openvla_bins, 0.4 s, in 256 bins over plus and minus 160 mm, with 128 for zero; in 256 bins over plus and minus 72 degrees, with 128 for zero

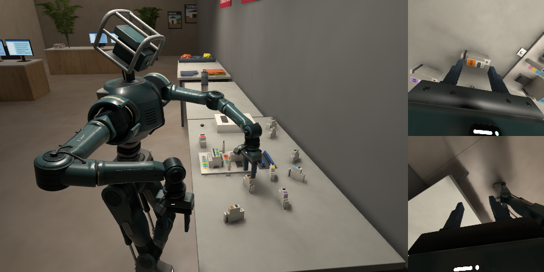R -89 288 823, -1 91 42, -98 -8 16, 58. L 212 168 1197, 0 91 42, -33 -39 86, 58. Base. Camera 752, 0 -91 -42

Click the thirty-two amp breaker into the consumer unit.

128 128 128 128 128 128 134 131 149 139 128 128 128 134 128 128 128
